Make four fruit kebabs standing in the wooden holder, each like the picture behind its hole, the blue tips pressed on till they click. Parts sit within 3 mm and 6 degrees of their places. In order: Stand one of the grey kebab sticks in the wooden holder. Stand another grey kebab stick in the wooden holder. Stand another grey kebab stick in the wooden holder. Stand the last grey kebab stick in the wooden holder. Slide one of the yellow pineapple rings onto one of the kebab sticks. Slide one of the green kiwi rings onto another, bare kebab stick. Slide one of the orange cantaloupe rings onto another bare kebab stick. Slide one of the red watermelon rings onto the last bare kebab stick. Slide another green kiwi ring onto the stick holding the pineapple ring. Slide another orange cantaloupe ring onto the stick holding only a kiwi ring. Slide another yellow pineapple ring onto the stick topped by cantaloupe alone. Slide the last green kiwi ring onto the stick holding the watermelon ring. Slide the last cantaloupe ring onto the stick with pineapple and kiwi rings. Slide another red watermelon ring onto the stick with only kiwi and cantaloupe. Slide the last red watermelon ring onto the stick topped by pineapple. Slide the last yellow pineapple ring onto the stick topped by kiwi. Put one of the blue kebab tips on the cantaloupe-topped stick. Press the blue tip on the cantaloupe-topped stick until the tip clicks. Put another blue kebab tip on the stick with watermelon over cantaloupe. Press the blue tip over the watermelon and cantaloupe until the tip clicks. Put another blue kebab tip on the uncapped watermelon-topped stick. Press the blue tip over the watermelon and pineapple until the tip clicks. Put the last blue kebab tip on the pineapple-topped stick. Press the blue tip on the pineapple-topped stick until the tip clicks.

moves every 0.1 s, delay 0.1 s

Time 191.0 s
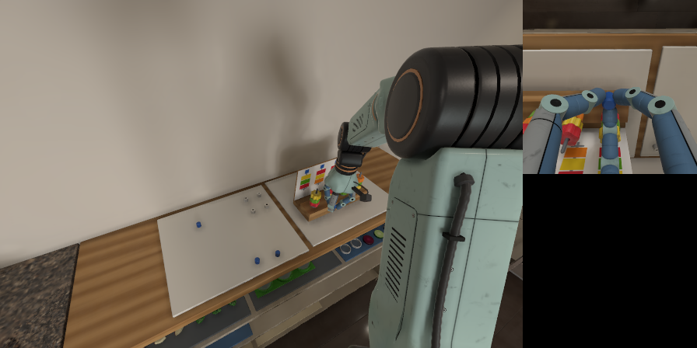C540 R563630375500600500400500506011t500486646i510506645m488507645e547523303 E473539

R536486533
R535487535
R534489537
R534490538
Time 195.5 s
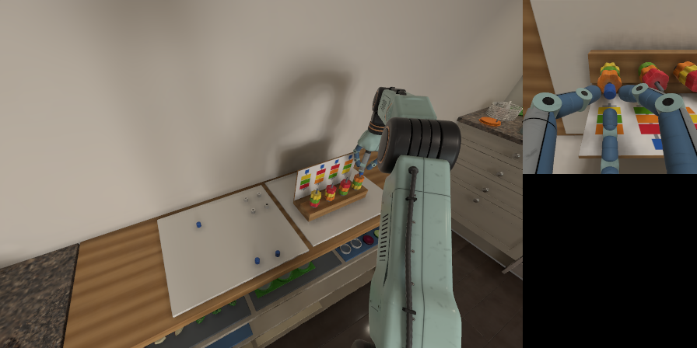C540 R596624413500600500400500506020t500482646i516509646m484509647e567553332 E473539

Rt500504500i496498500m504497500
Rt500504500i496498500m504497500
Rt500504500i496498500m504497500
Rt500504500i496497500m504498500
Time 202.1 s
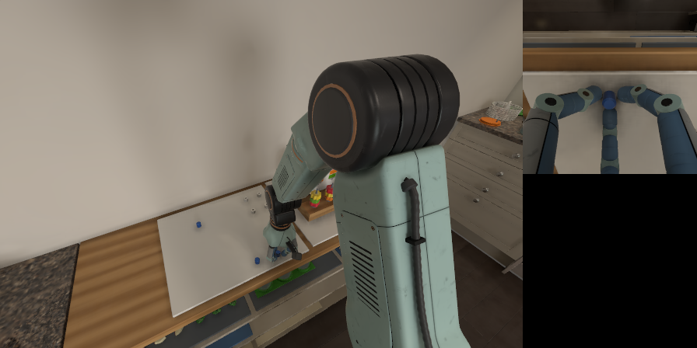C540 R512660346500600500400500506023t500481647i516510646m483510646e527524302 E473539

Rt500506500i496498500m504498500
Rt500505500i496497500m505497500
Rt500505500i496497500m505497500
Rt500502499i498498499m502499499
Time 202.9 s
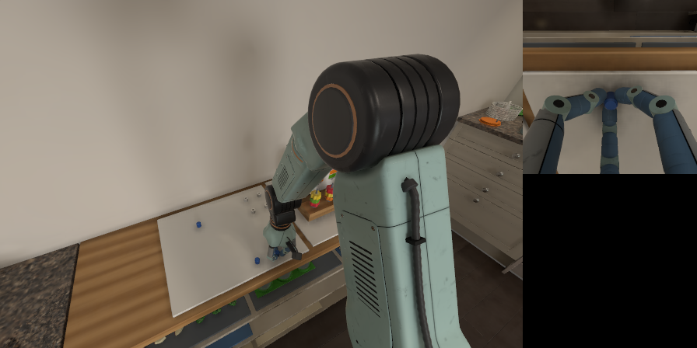C540 R512660346500600500400500506011t500488646i512508646m488506646e527524302 E473539

R502484503m510496495
R510472509
R518463516
R526462522
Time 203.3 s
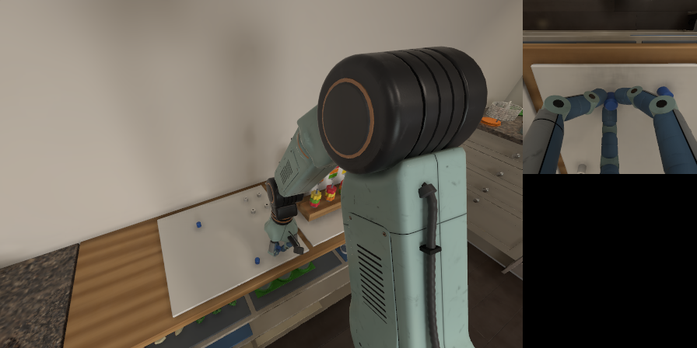C540 R515650349500600500400500506011t500488646i512508646m488506646e531520295 E473539

R530467526
R533472530
R534475531
R535477532
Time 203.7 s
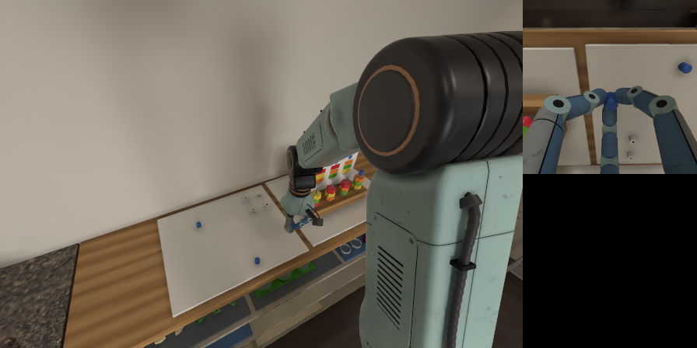C540 R529636361499600500400499506011t500488646i512508646m488506646e537519294 E473539

R536479532
R536481532
R536482532
R537483533
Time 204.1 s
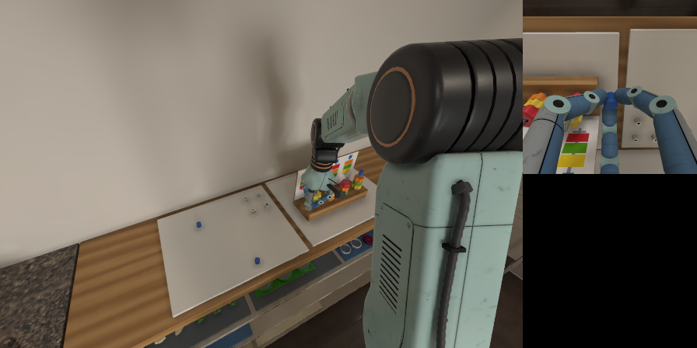C540 R544627374499600500400500506011t500488646i512508646m488506646e542522301 E473539

R537485534
R538486534
R538488534
R538490534
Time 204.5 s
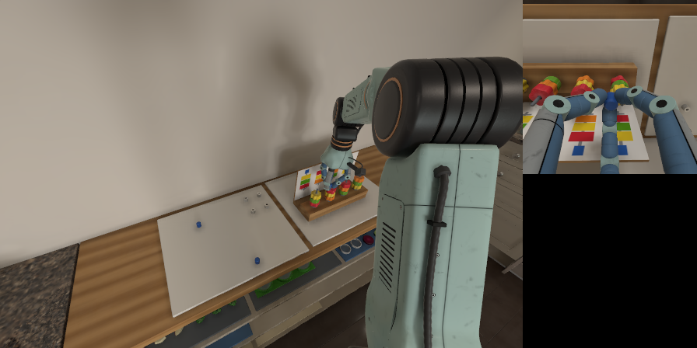C540 R561620389500600500400500506011t500488646i512508646m488506646e549528311 E473539

R538493534
R535500531
R528506525
R518510516
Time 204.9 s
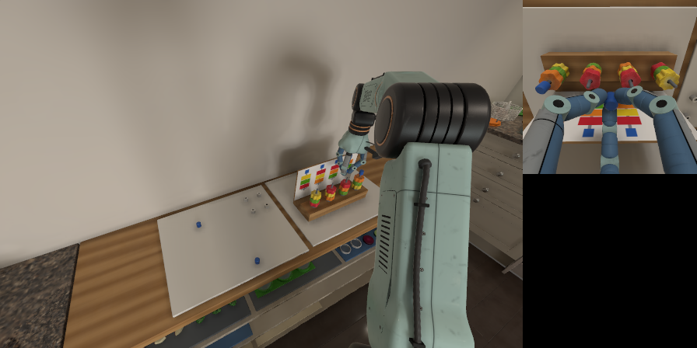C540 R577618403500600499400500506011t500488646i512508646m488506646e556538322 E473539

R508510507
R502506502
R500502500m510497495
hold
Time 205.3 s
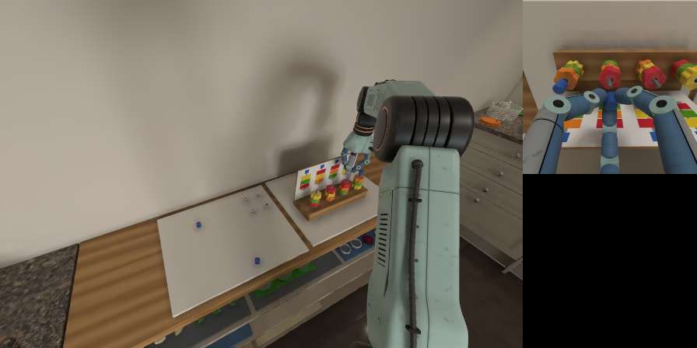C540 R580622406500600500400500506011t500488646i512508646m488506646e558541324 E473539

hold
R500501500
R500504500
R501506499
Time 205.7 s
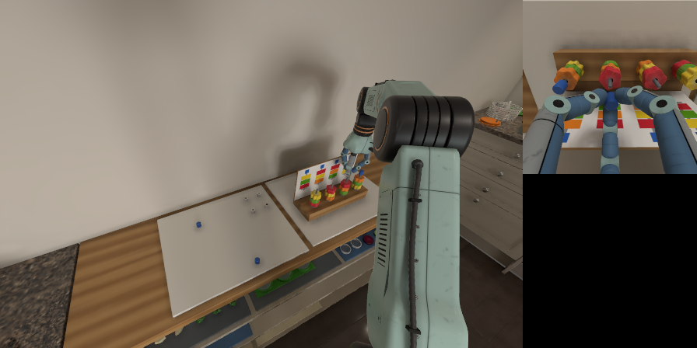C540 R580622406500600500400500506011t500488646i512508646m489507646e558541324 E473539

R501506499
R500505499
R500505500
R500505500
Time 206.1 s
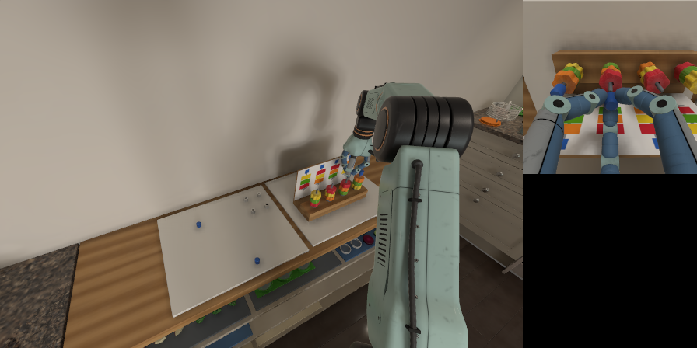C540 R580625405500600500400500506011t500488646i512508646m489507646e558541325 E473539

R500506500
R500506500
R500505500
R500505500
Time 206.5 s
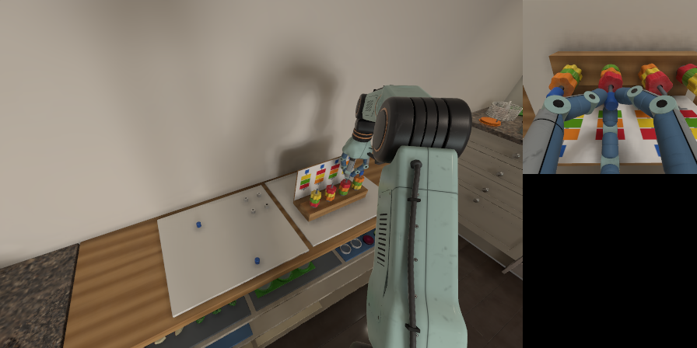C540 R581627405500600500400500506011t500488646i512508646m489507646e558542325 E473539

R500506500
R500506500
R500505500
hold
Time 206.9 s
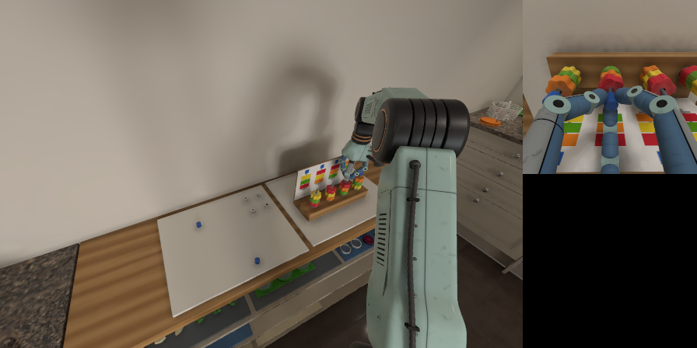C540 R581629405500600500400500506011t500488646i512508646m489507646e558542326 E473539

R500501500
hold
hold
R500500500t500505498i493495496m507498497
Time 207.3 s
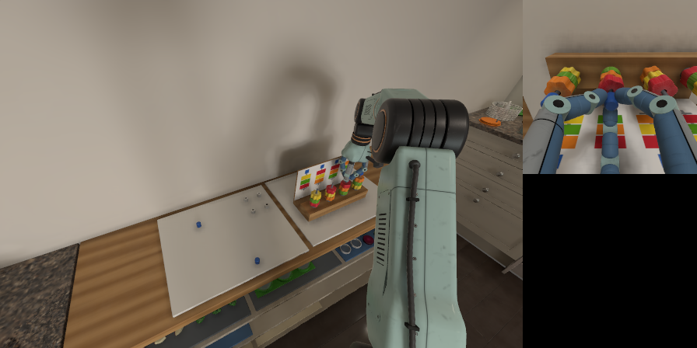C540 R581630405500600500400500506011t500488646i512508646m489507646e558542326 E473539

R500499500t500501499i498499499m502499499
Rt500498500i501501500m499501500
R500498500t500496500i503502500m497502500
R500495500t500494500i505503500m495503500
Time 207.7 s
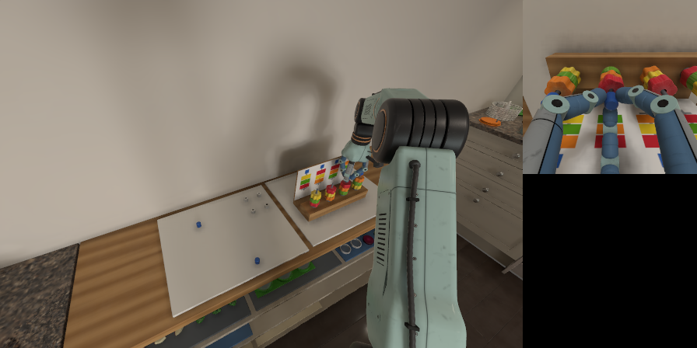C540 R581629405500600500400500506015t500486646i514509646m487508646e558542325 E473539

R500491500t500494500i505502500m494503500
R499488500i503501500m496502500
R499488500i501500500
R499493500
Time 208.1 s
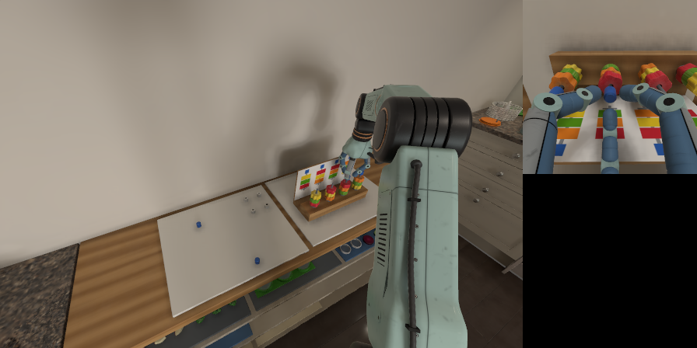C540 R580625405500600500400500506026t500480646i518511646m482511646e558541324 E473539

hold
hold
Rt500504500i496498500m503498500
hold
Rt500504500i496498500
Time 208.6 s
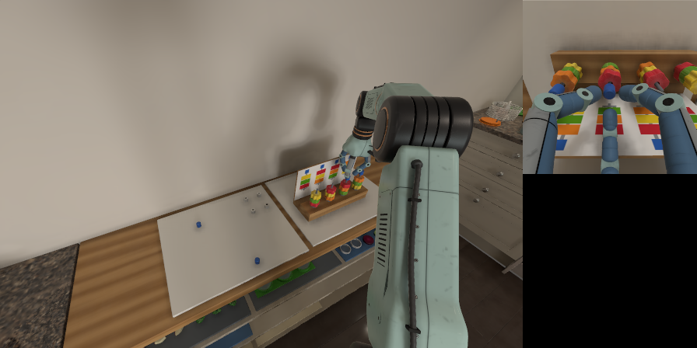C540 R580624405500600500400500506021t500483646i516509646m484510646e558541324 E473539

Rt500504500i496497500m503498500
Rt500504500i496497500m503498500
Rt500504500i496497500m503498500
Rt500504500i496498500m503498500
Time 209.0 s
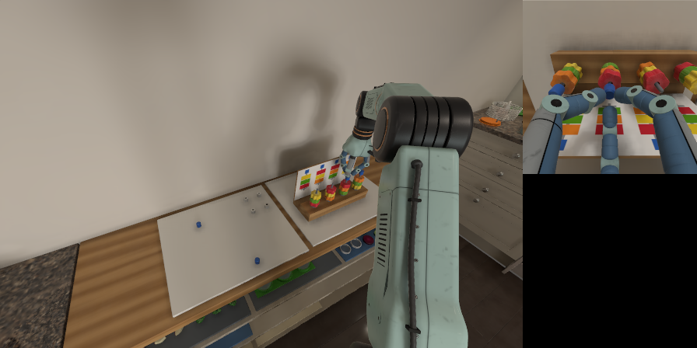C540 R580624405500600500400500506012t500487646i512506647m487508646e558541324 E473539

Rt500504500i496498500m504498500
Rt500504500i495498500
Rt500504500i495497500m504498500
Rt500504500i495497499m504498500
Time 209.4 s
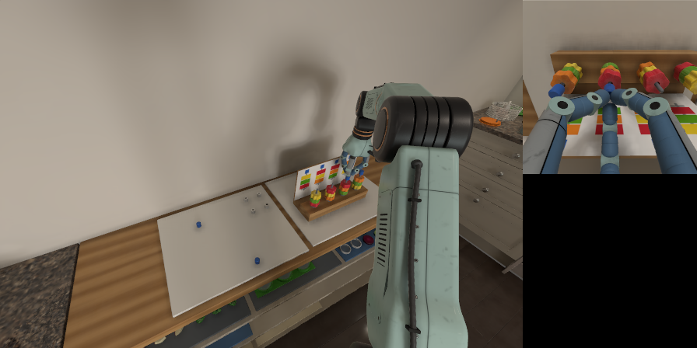C540 R580624405500600500400500506002t500492646i507504647m490506646e558541324 E473539

Rt500504500i496498499m504498500
Ri497498499m504497500
R500504501t500502500i498498499m503498500
R500507501t500505497i493495496m505497497
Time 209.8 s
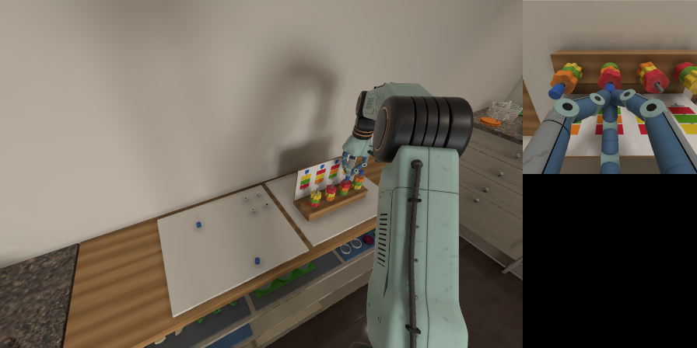C540 R580625406500600500400500506000t500493648i507504648m492504648e558541325 E473539

R500509500t500506497m506497496
R500512500t500508496i490494495m508495495
R500515501t500509496i490494495m509495495
R500517501i489493494m510494494
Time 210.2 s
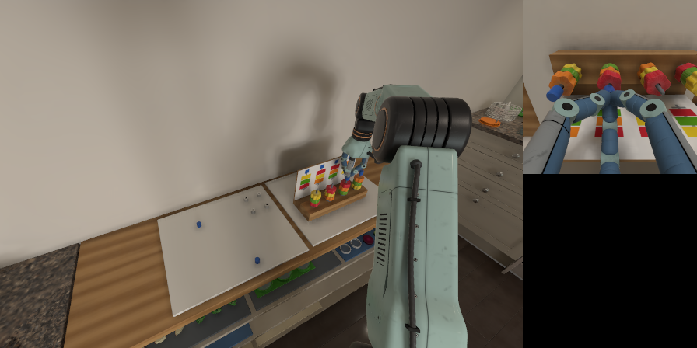C540 R580626406500600501400500506000t500493647i506504647m492505647e558541326 E473539

R501518501t500510495i488492493m511493493
R501516501t500511494i487491492m512493492
R500509502
R500501502
